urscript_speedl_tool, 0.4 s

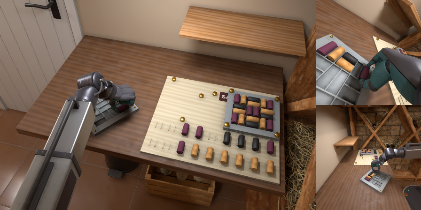R -136 832 722, 0 100 1, 78 0 62, 21, tips 15 15 122, 16 69 123, 7 33 70, -8 29 64, -17 31 56. Base. Camera 1725, 0 75 66, 100 0 0

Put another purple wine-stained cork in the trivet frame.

speedl(in_tool([0.002, 0.000, 0.003, 0.00, 0.00, 0.00]), a=5)
rq_move(192)
set_thumb([0.000, -0.021, 0.004])
set_index([-0.002, 0.026, 0.004])
set_middle([0.000, 0.000, 0.000])
set_ring([0.000, -0.001, 0.003])
set_little([0.000, 0.000, 0.000])
set_base([0.000, 0.000, 0.000])
